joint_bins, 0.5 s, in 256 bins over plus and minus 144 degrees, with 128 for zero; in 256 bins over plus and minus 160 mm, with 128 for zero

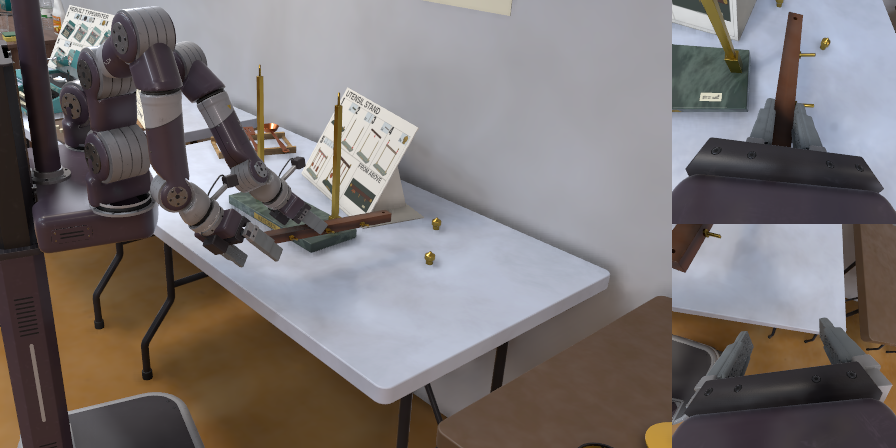R joints 71 -2 47 130 105 44 -32, 279 -374 935, 71 -2 -71, 42 -79 44, 94. L joints -54 51 17 79 -87 40 -45, 495 -169 878, 74 7 -67, 9 -100 0, 27. Torso joints 691. Base. Camera -148 -1621 1622, 39 82 -42, 91 -42 3

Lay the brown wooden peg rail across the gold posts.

128 128 128 128 128 128 128 255 140 110 129 139 111 102 119 0 128 128 128 128
